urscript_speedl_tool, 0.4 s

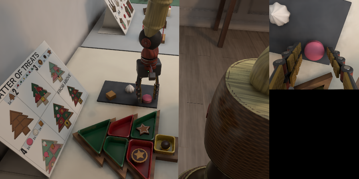R 62 660 733, 1 100 0, 99 -1 14, 55. Camera 1481, 1 65 76, 100 -1 0

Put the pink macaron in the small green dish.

speedl(in_tool([0.000, 0.000, 0.000, -0.01, 0.00, 0.00]), a=5)
rq_move(175)
